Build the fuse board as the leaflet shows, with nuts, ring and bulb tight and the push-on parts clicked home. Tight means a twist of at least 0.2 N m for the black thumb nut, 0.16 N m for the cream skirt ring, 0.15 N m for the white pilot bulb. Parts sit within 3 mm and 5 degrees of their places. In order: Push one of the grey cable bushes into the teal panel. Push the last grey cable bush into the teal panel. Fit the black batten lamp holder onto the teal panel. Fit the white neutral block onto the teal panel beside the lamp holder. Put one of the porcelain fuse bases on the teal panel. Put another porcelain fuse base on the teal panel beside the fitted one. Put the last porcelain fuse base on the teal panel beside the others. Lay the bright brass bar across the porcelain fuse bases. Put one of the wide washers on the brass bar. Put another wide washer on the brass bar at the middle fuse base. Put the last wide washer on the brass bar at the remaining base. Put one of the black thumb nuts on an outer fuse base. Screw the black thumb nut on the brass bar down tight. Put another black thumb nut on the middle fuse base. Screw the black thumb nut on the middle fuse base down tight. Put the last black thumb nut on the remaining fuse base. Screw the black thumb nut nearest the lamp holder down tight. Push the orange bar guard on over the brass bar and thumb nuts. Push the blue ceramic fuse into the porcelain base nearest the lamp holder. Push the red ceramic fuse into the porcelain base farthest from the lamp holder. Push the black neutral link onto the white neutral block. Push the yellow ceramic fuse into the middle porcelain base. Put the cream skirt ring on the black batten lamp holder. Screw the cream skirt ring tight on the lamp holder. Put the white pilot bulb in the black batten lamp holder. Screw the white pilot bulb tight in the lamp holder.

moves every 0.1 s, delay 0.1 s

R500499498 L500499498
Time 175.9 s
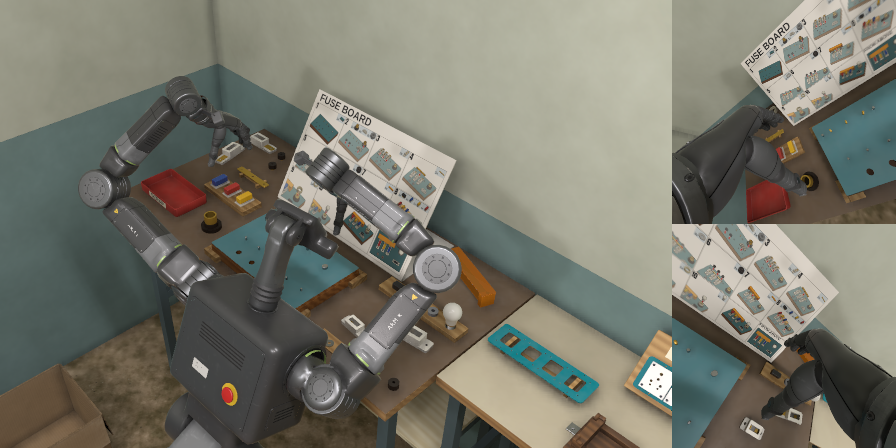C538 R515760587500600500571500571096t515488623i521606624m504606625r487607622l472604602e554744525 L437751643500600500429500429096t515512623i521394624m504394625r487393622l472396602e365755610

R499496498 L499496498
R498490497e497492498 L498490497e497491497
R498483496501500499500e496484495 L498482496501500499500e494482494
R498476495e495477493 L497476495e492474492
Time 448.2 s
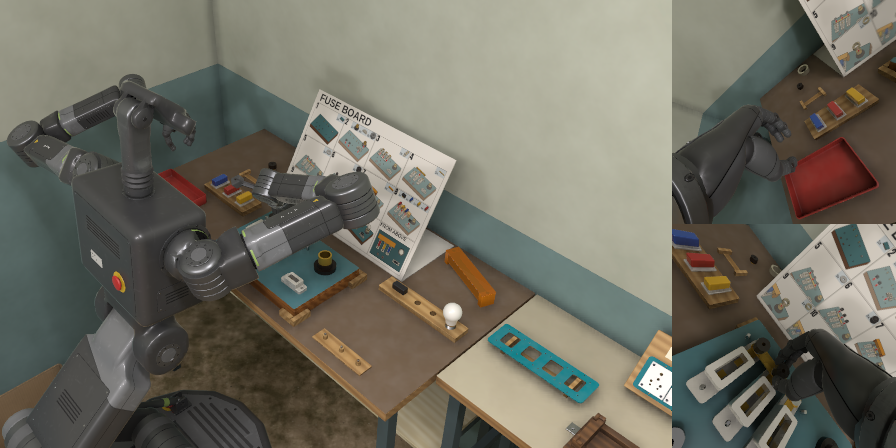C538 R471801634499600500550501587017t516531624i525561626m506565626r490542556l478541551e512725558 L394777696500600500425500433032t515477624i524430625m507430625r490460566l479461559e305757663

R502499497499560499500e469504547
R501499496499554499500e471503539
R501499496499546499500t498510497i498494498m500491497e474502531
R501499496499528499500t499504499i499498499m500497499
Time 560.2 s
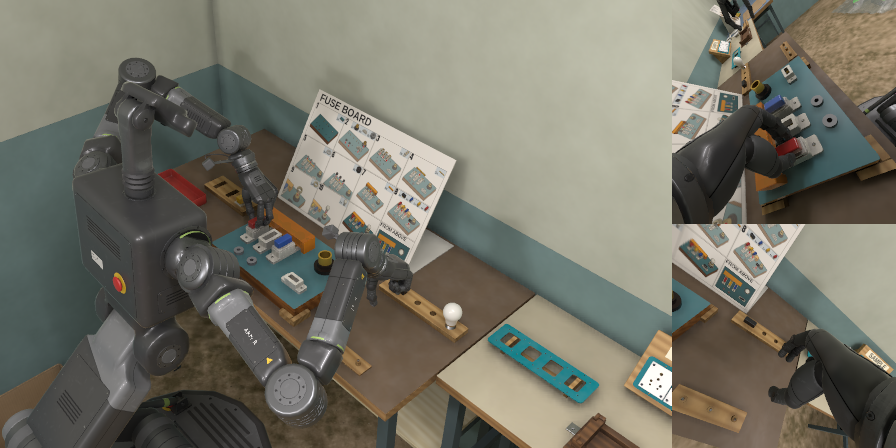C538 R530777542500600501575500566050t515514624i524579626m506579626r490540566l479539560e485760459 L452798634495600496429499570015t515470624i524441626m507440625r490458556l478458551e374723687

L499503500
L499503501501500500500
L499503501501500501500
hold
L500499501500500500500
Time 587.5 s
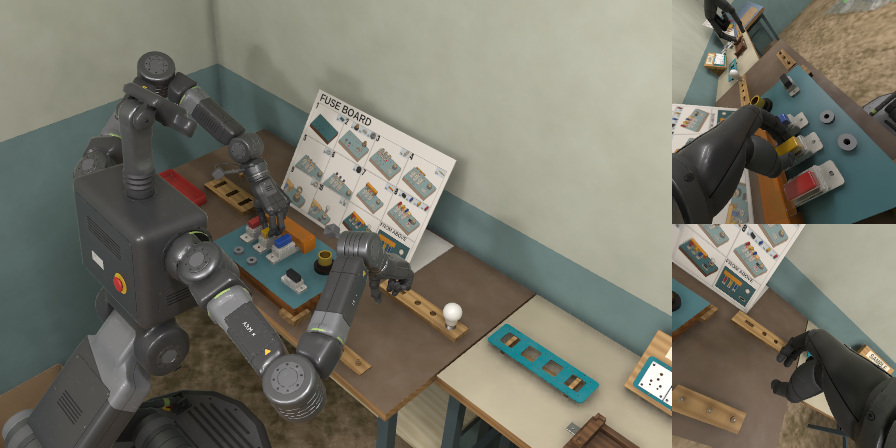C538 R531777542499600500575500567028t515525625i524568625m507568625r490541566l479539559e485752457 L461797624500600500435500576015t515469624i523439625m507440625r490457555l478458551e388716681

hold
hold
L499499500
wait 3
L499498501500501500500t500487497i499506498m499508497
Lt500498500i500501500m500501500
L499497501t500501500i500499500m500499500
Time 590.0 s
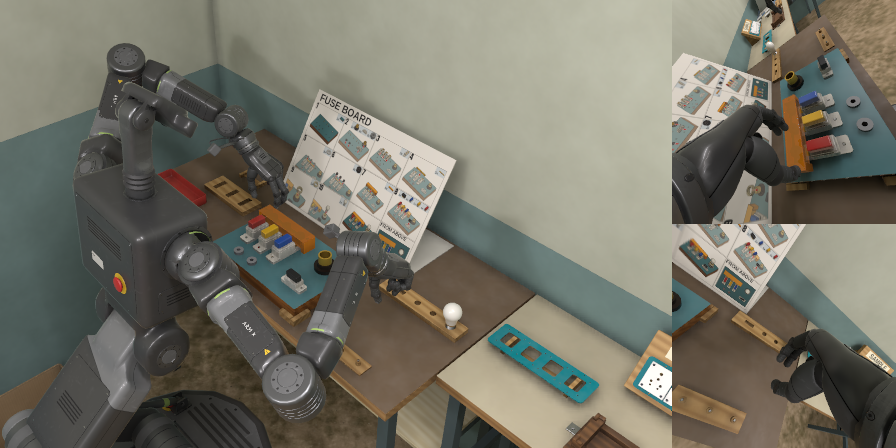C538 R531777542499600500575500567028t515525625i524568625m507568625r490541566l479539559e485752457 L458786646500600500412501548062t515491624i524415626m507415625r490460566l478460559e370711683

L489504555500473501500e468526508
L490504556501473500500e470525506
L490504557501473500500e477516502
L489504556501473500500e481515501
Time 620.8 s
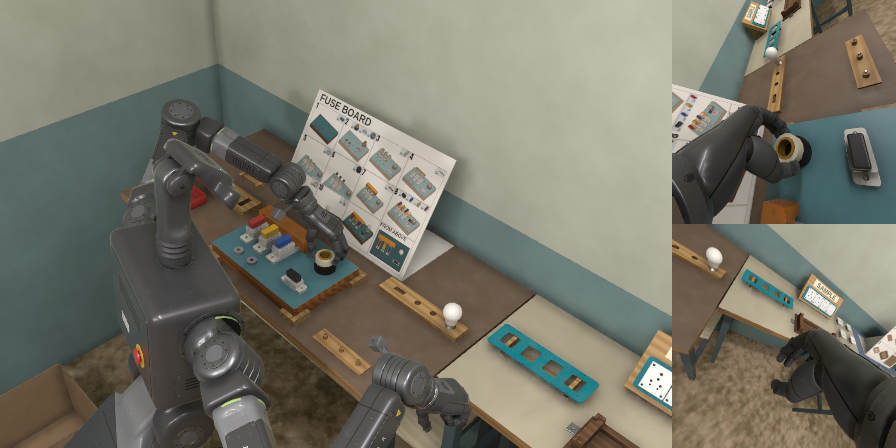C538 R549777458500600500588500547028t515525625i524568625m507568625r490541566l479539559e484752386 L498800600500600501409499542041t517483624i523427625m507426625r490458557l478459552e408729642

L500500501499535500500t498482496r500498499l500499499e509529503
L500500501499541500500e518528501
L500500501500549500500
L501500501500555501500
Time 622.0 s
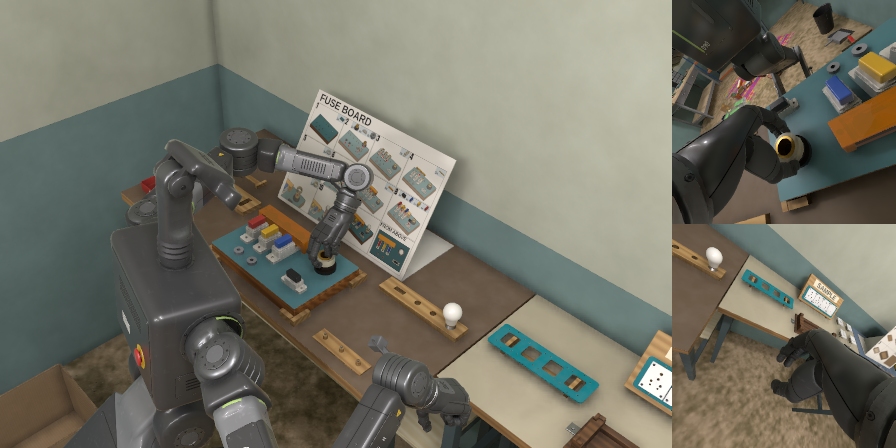C538 R550777458500600500588500547028t515525625i524568625m507568625r490541566l479539559e484752386 L497800600500600500568500573042t517482624i524426625m507425625r490457555l478458550e444743633

L500499500500475500500t500502500i500499500m500499500e484498508
L499499500500459501500t499502500i500499500m500499499
L499499501500449501500t500503500i500497500m500497500
L498499501500444500500t499505500i499493500m500495500r500501502l500501501e454497517
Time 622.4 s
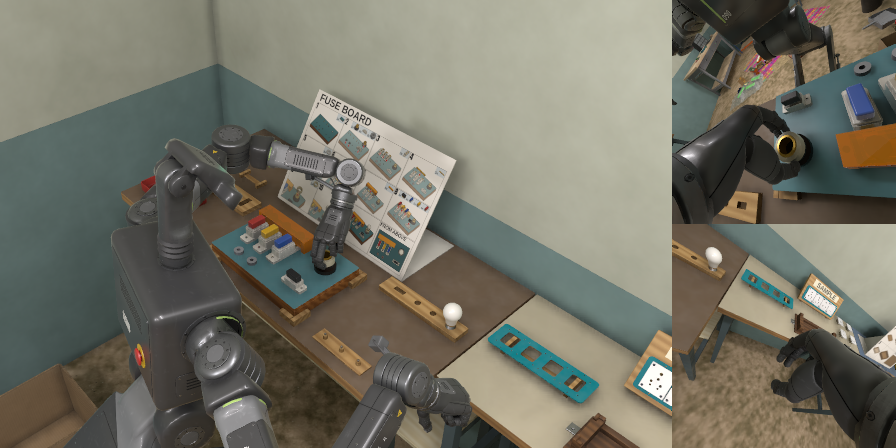C538 R550777458500600500588500547028t515525625i524568625m507568625r490541566l479539559e484752386 L498800600500600501537499593047t517485624i524423625m507423625r490457555l478458550e439743636

L498498501500441500500i499493500m499496500r500502506l501502505
L499498500499442500500t499502500i500497500m499497500r500502504l501503505
L499499500499443499500r500502506l501501505e456492507
L499499499499449499500t499500500r500501505l500500503e465480503
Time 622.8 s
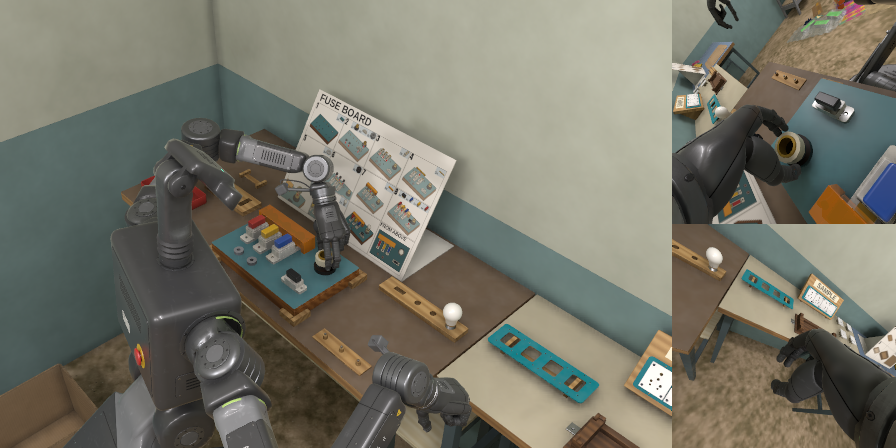C538 R550777458500600500588500547028t515525625i524568625m507568625r490541566l479539559e484752386 L498800600499600501458499591057t516489624i523417625m506418625r490459560l479461555e420742642

L499499499499456499500i500501500r500501505l500500503e478471499
L499499500500462500500r500500502
L499499500500465500500r500500501
L499500500500466500500l501500501
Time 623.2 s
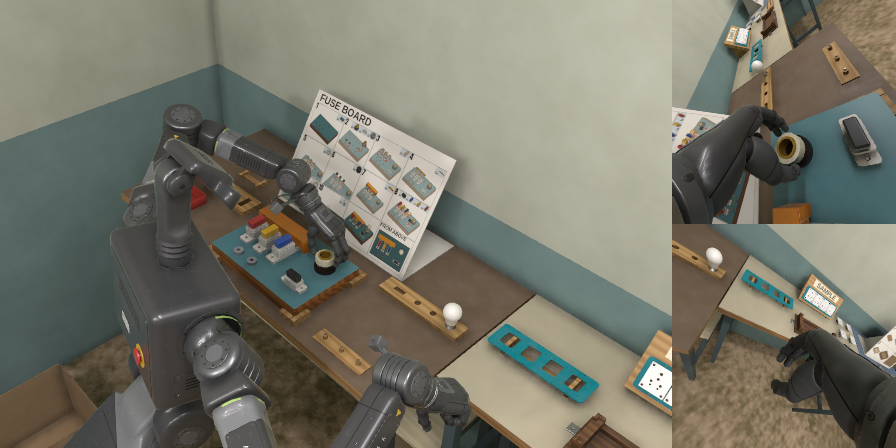C538 R549777458500600500588500547028t515525625i524568625m507568625r490541566l479539559e484752386 L498800600499600501413499550057t515489624i524418625m506418625r490460566l478461559e409733642

L500499500500466500500e502490498
L500499500500465500500
L500499501500462500500
L501499501500458499500
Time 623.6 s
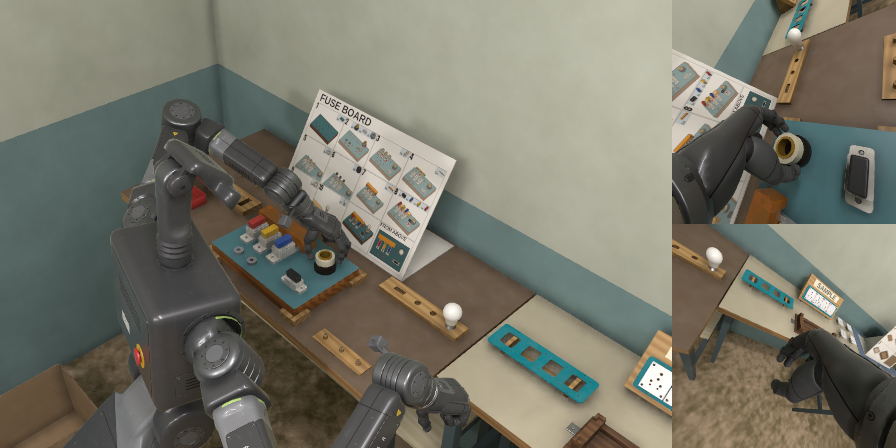C538 R549777458500600500588500547028t515525625i524568625m507568625r490541566l479539559e484752386 L498800600499600500400499504056t515489624i524418625m506418625r490460566l479461559e409729642

L501499501500454499500e533497495
L501500500500449500500
L500500501500444500500e556492485
L500500501500442500500
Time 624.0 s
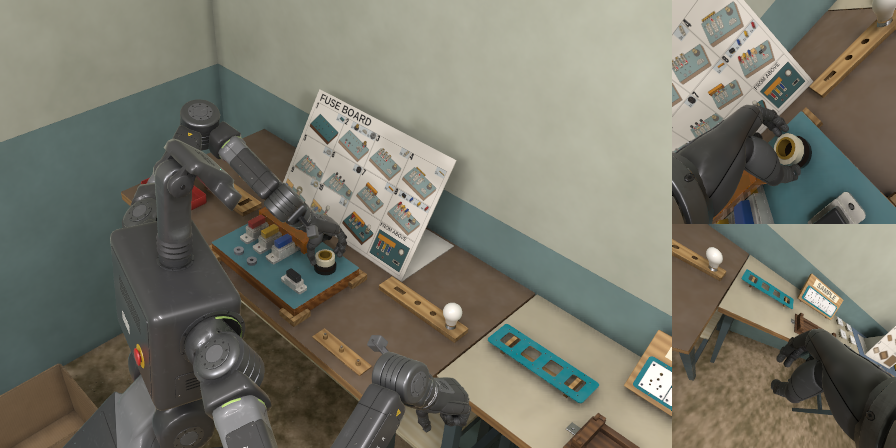C538 R549777458500600500588500547028t515525625i524568625m507568625r490541566l479539559e484752386 L498800600500600499420500441056t515489624i524418625m506418625r490460566l479461559e421728640

L500499501501443501500e556496478
L499500500500450501500
L498500500500460501500t500496500i500504500m500504500
L498500500500478501500t500495500i500505500m500505500
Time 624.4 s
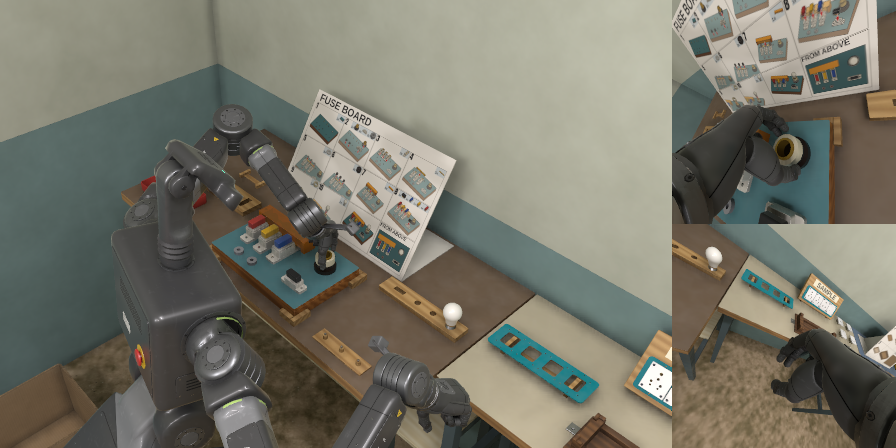C538 R550777458500600500588500547028t515525625i524568625m507568625r490541566l479539559e484752386 L498800600501600500481500402056t515489624i524418625m506418625r490460566l479461559e441727632

L499499500500498501500t500495500i500505500m500505500
L499500500500519501500t500496500i500505500m500505500e489496505
L499500501500535500500t499496500i500505500m500505500
L499500501500547500500t499501500i500505500m500505500e461498518
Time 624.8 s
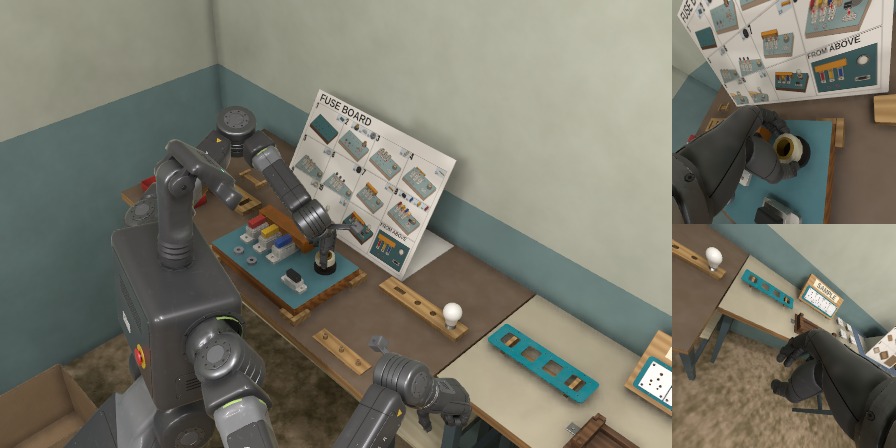C538 R550777458500600500588500547028t515525625i524568625m507568625r490541566l479539559e484752386 L498800600500600500476500403044t516484624i524425625m506424625r490460566l479461559e444728631

L499500501500555500500t499501500i500505500m500500499
L499500500500558500500i500505500m500499500e443504520
L498500500500558500500t500494500i500502500m500503500
L498500500500552499500t500486499i499504499m500507499r500500497l500500498e452503509
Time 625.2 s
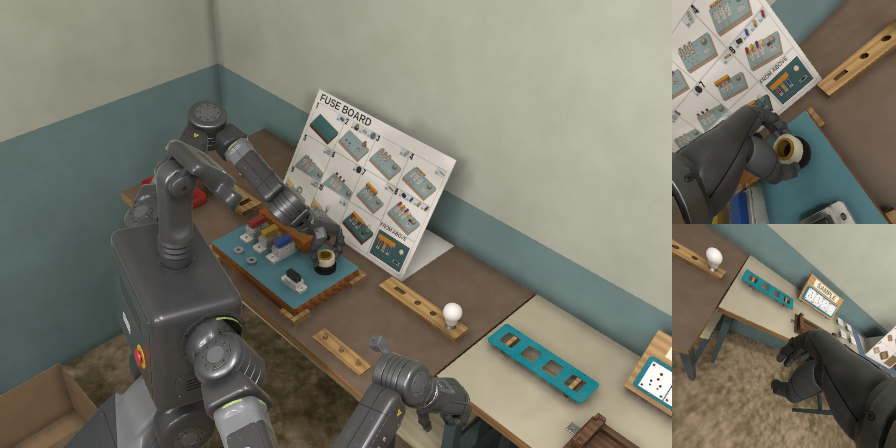C538 R550777458500600500588500547028t515525625i524568625m507568625r490541566l479539559e484752386 L498800600499600500416499446044t516486624i524429626m506425625r490460566l479461559e425728639

L499500501499547499500t500481497i499507498m500509498e464497504
L500500501499542500500i499509498r500500497l501500497
L500500502499538500500t499481496i499511498m500511497r500500497
L500499502499534499500i499510498r500500497l501500498
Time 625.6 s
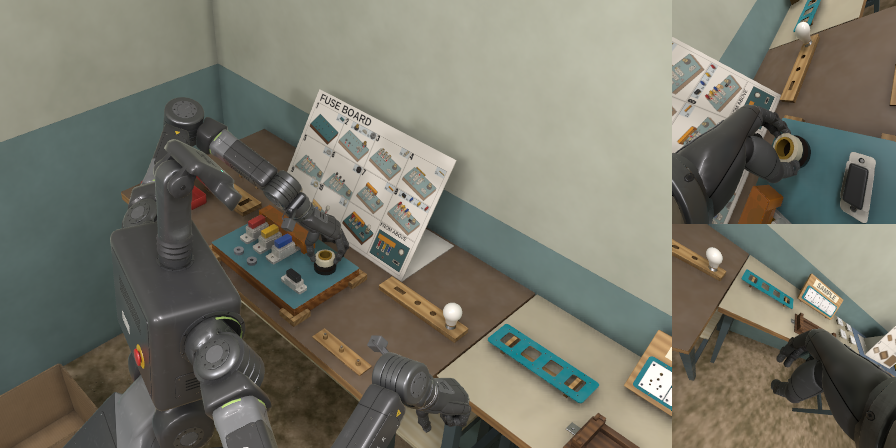C538 R549777458500600500588500547028t515525625i524568625m507568625r490541566l479539559e484752386 L498800600499600501400499501040t517483625i524428625m506427626r490460563l479461557e411728641

L500499502500532499500m500510497r500500497l500500498e494511503
L501500502500533499500e499523503
L501500502499534500500r500499497l500500498e505529504
L501499502499536500500e510530503
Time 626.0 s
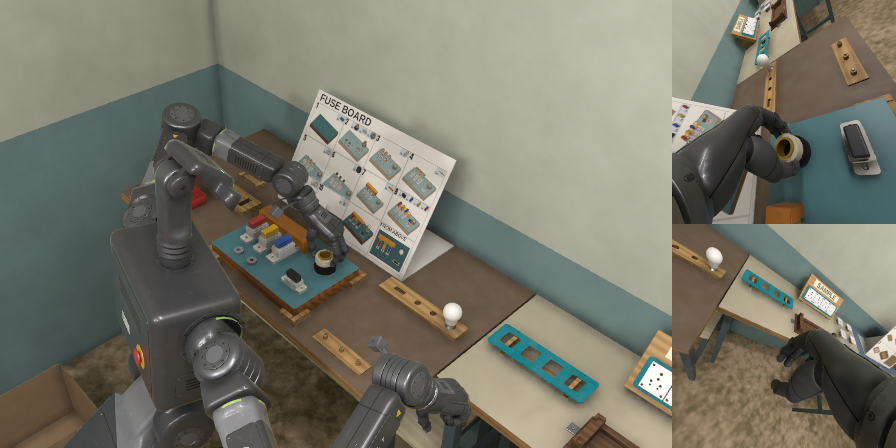C538 R549777458500600500588500547028t515525625i524568625m507568625r490541566l479539559e484752386 L498800600500600501415499552040t517483625i524429625m506427625r490460560l479461554e409732642

L501499502499542500500r500499498l500499498e518527501
L501499502499549500500
L501499502499555499500r499499499
L501500501499557499500
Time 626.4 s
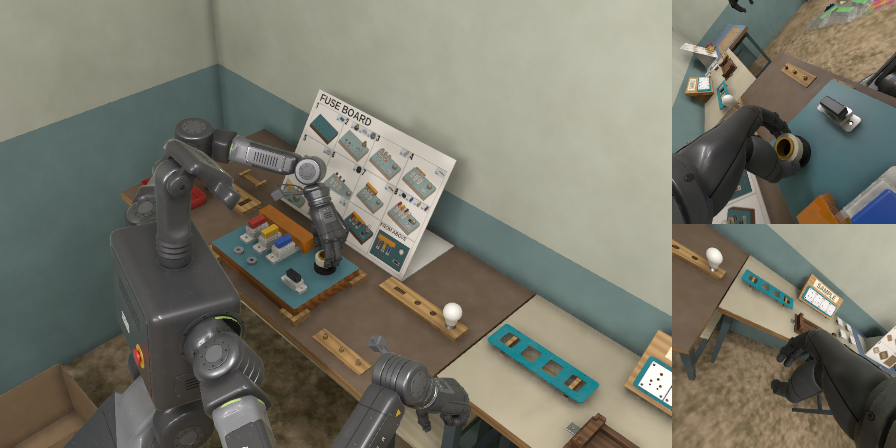C538 R549777458500600500588500547028t515525625i524568625m507568625r490541566l479539559e484752386 L497800600499600501461499592040t517483624i524428626m506427625r490459557l479460552e416742643

L501500501500558500500r500499499l500499499e552503486
L502499501500559500500
L502499501500554500500e548494481
L502499500500547500500t498483497r500499499
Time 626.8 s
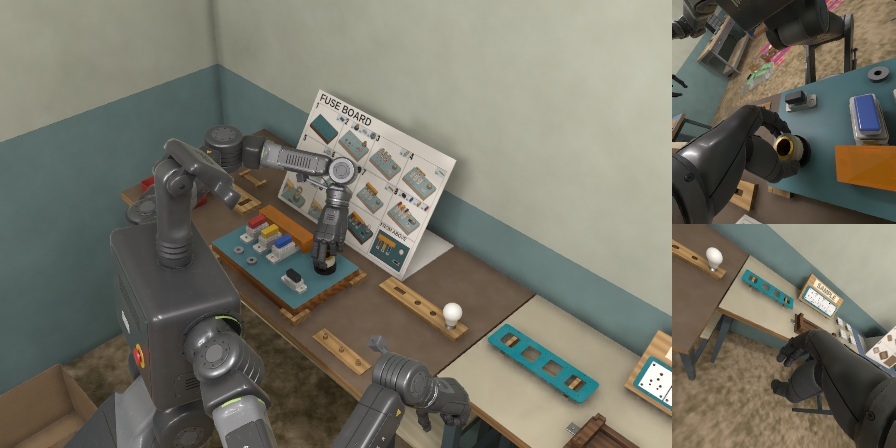C538 R549777458500600500588500547028t515525625i524568625m507568625r490541566l479539559e484752386 L497800600501600500540500592040t517482624i525428626m506427625r490458556l478459551e434744638

L502499500500532500500t499492499i499505499m500505499
L502499500500515500500t499500500i499500500m500500501r500501500
Lt499501500i500499500m500499500r500501501
Lt499502500i500499500m500499500
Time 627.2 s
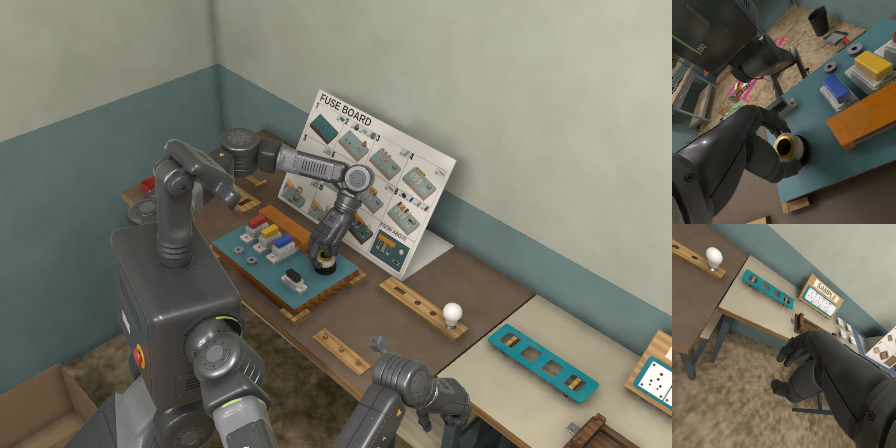C538 R550777458500600500588500547028t515525625i524568625m507568625r490541566l479539559e484752386 L497800600500600500571500570042t519483625i525426626m506426626r490458556l478459551e445743633

Lt499502500i500499500m500498499
Lt499503500i500498500m500497500
Lt498506500i499491500m500493500r500500503l500501501
Lt498504500i499491499m500494500r500501504l500502505
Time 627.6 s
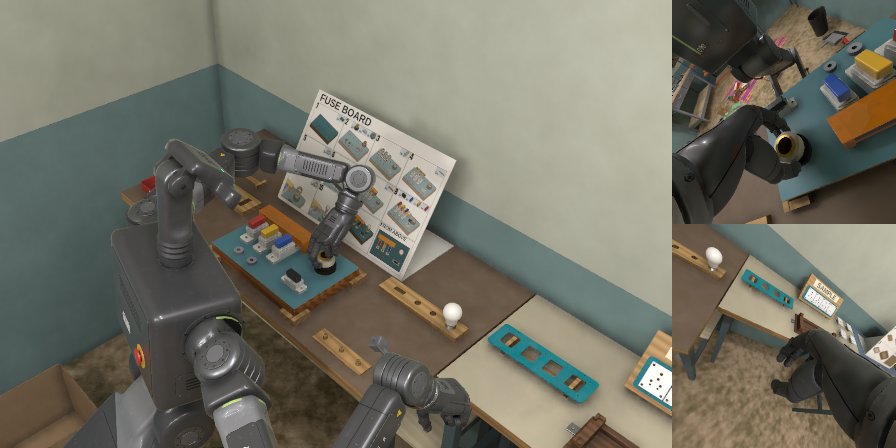C538 R550777458500600500588500547028t515525625i524568625m507568625r490541566l479539559e484752386 L498800600500600500571500570049t517486625i525423626m507422626r490458557l478459551e445743632

L499499500500489500500t498502500i499495500l500501504e492497504
L499499500500473500500t499500500i499500500r500501505
L499498501500457500500i500502500l501500502
L499499501499448500500r500500504e457500518
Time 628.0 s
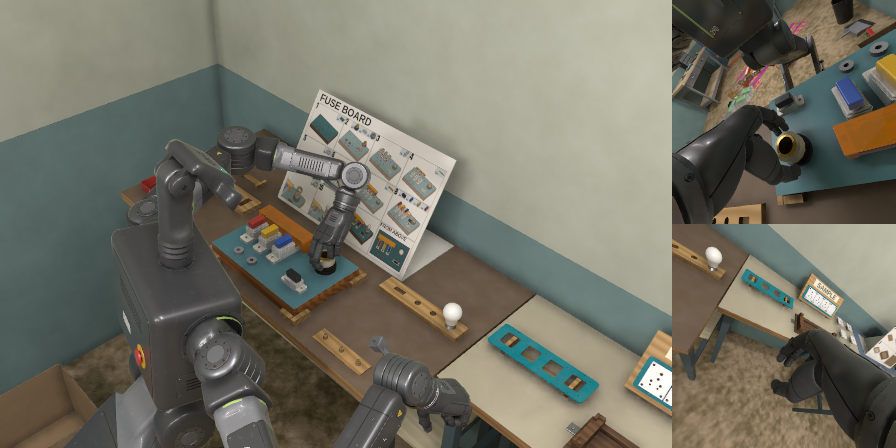C538 R550777458500600500588500547028t515525625i524568625m507568625r490541566l479539559e484752386 L498800600500600501558499581058t516489625i524416626m507417626r491460562l478460555e442743634

L499499501499444500500l500500502
L499499501500442500500l500500502e448496515
L499499500500442499500
L499498500499443499500e454487507
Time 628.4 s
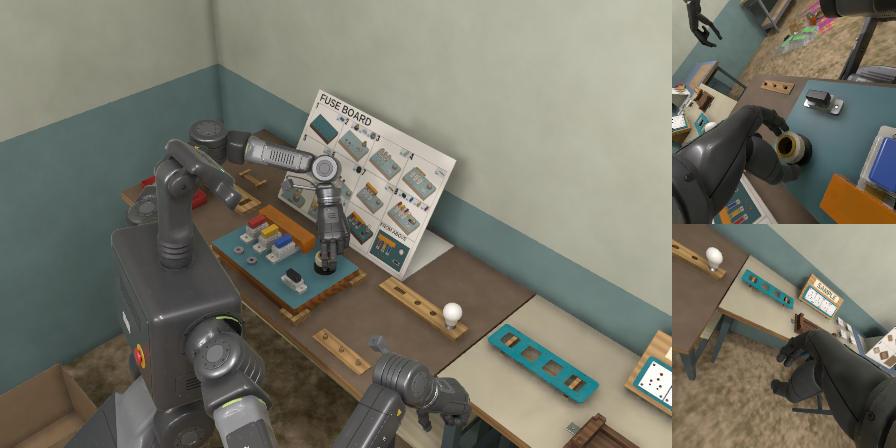C538 R550777458500600500588500547028t515525625i524568625m507568625r490541566l479539559e484752386 L498800600499600501475498597057t515489625i524418625m507417626r491460565l478460558e424742641

L499498500499449499500l500500501
L499499500500456499500
L499500500500462499500e483488500
L500499500500464499500
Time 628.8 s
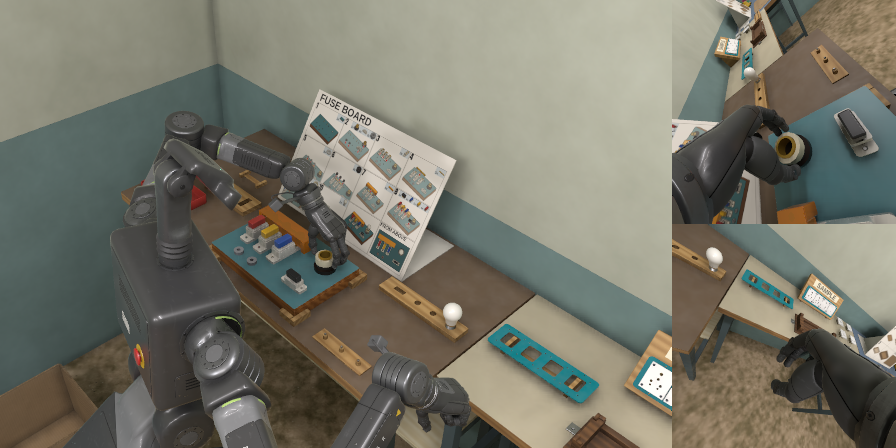C538 R549777458500600500588500547028t515525625i524568625m507568625r490541566l479539559e484752386 L498800600499600501419499559057t515489625i524418625m507417626r491460565l478460559e410738643

L500499500499464500500e494498500
L500499500499464500500
L499500501500462500500
L500500501501459500500
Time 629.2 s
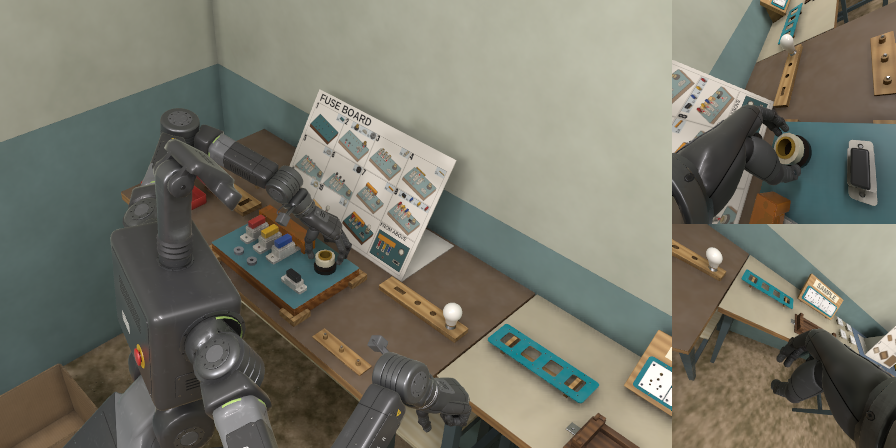C538 R549777458500600500588500547028t515525625i524568625m507568625r490541566l479539559e484752386 L498800600499600500401499512057t515489625i524418625m507417626r491460565l478460559e407736643

L501499501500455499500
L501499501500450499500
L500500500500445500500e551495491
L500500500500442501500
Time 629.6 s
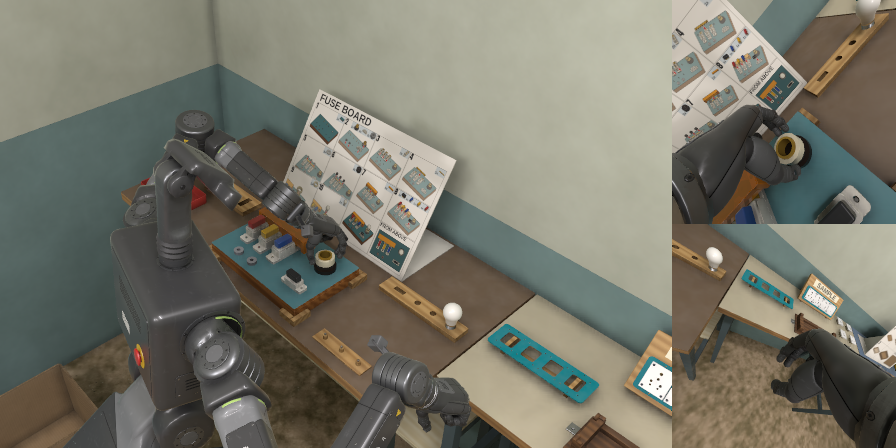C538 R549777458500600500588500547028t515525625i524568625m507568625r490541566l479539559e484752386 L498800600501600499414500449057t515489625i524418625m507417626r491460565l478460559e417736642

L500499500501442501500e560497481
L499500500501446501500
L499500500501454501500t500499500i500501500m500502500e542488479
L498500500500469501500t500495500i500505500m500506500e527480483
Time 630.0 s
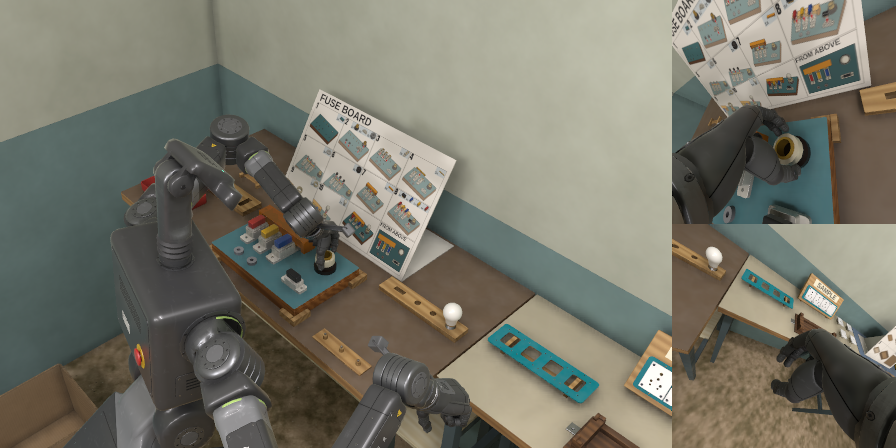C538 R550777458500600500588500547028t515525625i524568625m507568625r490541566l479539559e484752386 L498800600501600500475500403057t515489625i524418625m507417626r491460565l478460559e439736635

L499498501
L498499501500498501500t499495500i500505500m500506500e504489495
Lt499496500i500505500m500506500e501488497
Lt499501500i500505500m500506500
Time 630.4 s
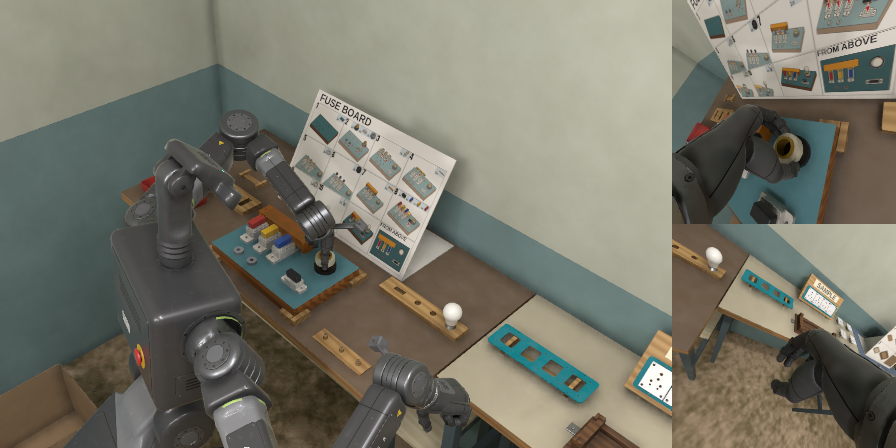C538 R550777458500600500588500547028t515525625i524568625m507568625r490541566l479539559e484752386 L498800600501600500493500400046t515485625i524424625m507424626r491460565l478460559e445730631

Li500505500m500501500
L499501500500507500500t500498500i500501500m500502499
L499504500500518500500t501484498i499505499m500508498r499500499l501500499
L499506500500528500500t502473494i498511497m499513495r500500497l501500497
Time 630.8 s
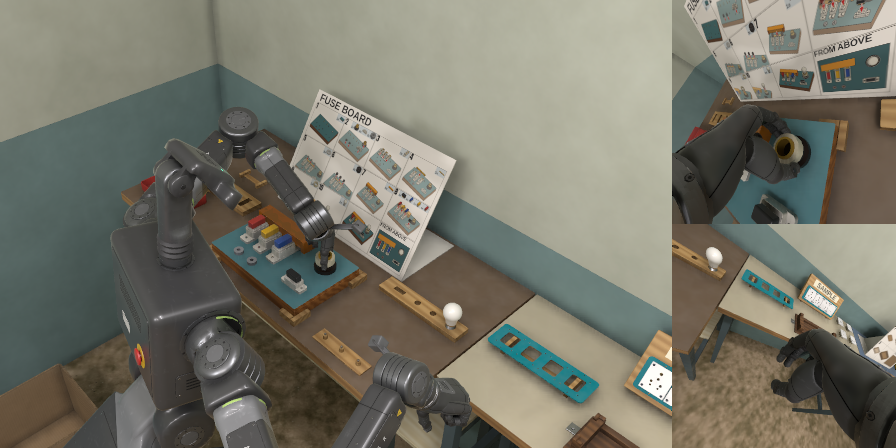C538 R550777458500600500588500547028t515525625i524568625m507568625r490541566l479539559e484752386 L498800600500600501486501401044t515485625i524427626m506426626r490460565l478460559e445728630

L500507500499535500500t502467491i498515496m499516494r500500497
L500507501499539501500m500516495r500500497l500500497
L500506501500539501500t502468491i499515496m500516495r500500497
L500506501500539500500i499515497m500516496l500499498
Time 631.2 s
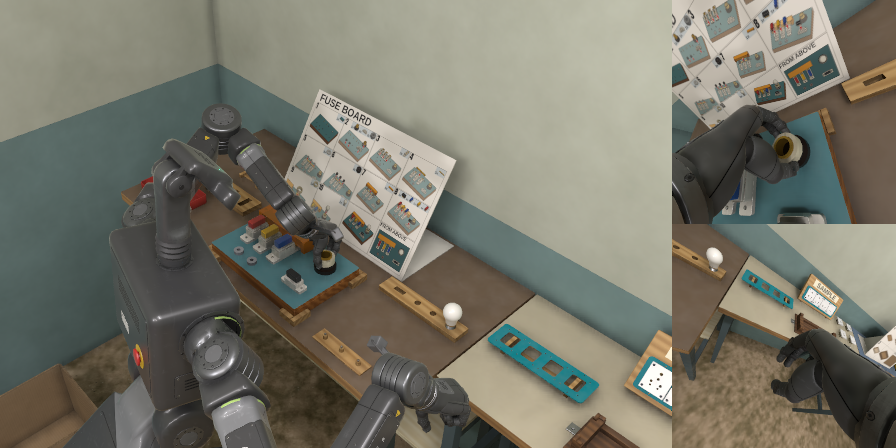C538 R549777458500600501588500547028t515525625i524568625m507568625r490541566l479539559e484752386 L498801600500600500441500419040t515483624i524428625m506427624r490460562l479460556e435729636

L500506501500540500500r500500497l501499498
L500505501500536500500e464505510
L500506501500531500500t503467491r500499497l500499498e472502506
L500505501499521500500
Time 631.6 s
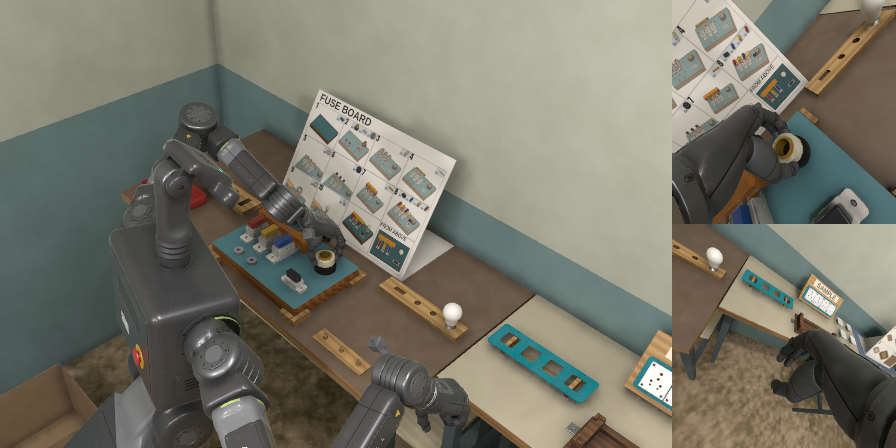C538 R549777458500600501588500547028t515525625i524568625m507568625r490541566l479539559e484752386 L498801600501600501409501459040t515484624i524429625m505428625r490460559l479459553e420731641

hold
Lr499499499l500499499
L500505501500500501500
hold
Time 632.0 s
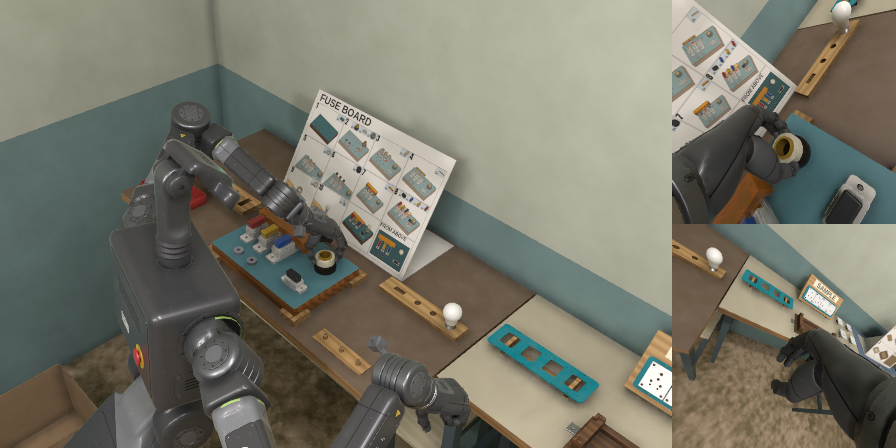C538 R549777458500600500588500547028t515525625i524568625m507568625r490541566l479539559e484752386 L498801600501600500404501472040t515484624i524429625m505428625r490458557l478458552e415731641

Lr500499499
L500506501500504500500
L500506501500516501500
L500506501500527501500
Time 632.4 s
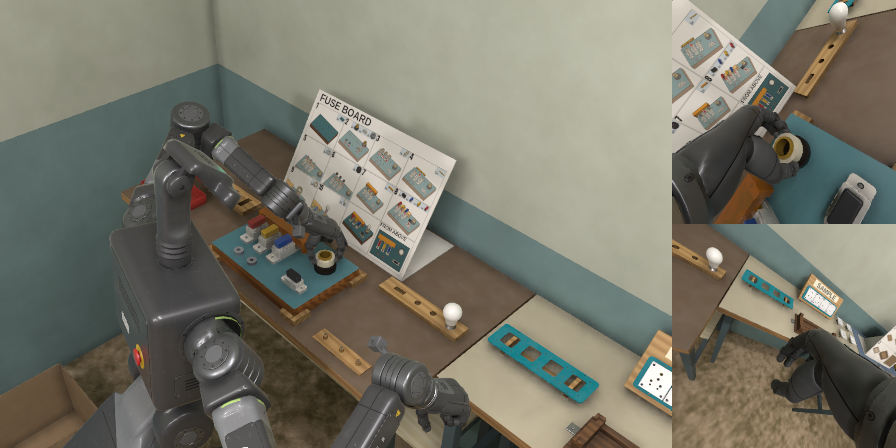C538 R549777458500600500588500547028t515525625i524568625m507568625r490541566l479539559e484752386 L498801600501600501403501476040t515484624i524429625m505428625r490458556l478458551e414731641

L500506501499532501500
L500506502499529501500
L500505502500517500500
Li498514496m501513496r500499500
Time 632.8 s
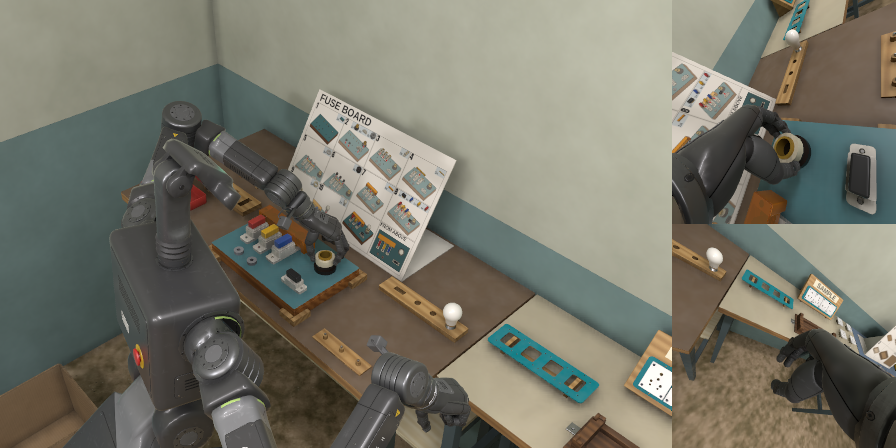C538 R549777458500600500588500547028t515525625i524568625m507568625r490541566l479539559e484752386 L498801600500600500401500513040t517484624i524429625m505429625r490458556l478458551e409730642

hold
hold
L500505500499508501500t498467491
L500505500499515501500
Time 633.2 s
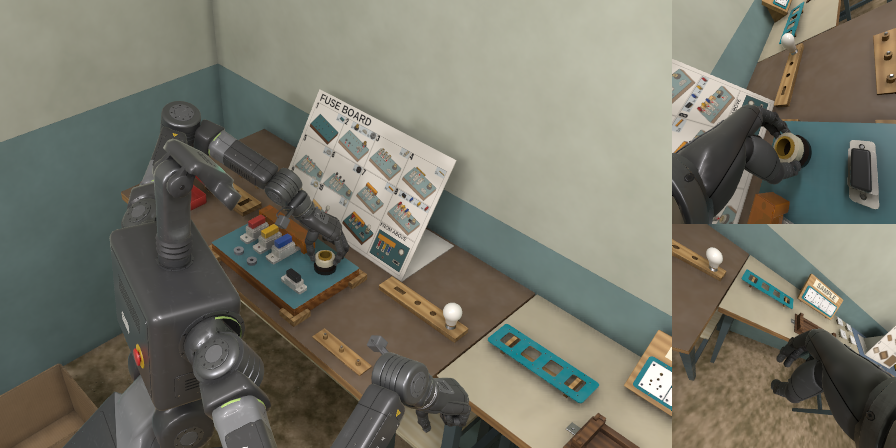C538 R549777458500600500588500547028t515525625i524568625m507568625r490541566l479539559e484752386 L498801600501600501402501518040t518484624i524429625m506429625r490457556l478458551e408731642

L500505501500518501500
L499505501500517500500
L500505500500511500500
Lt496466491
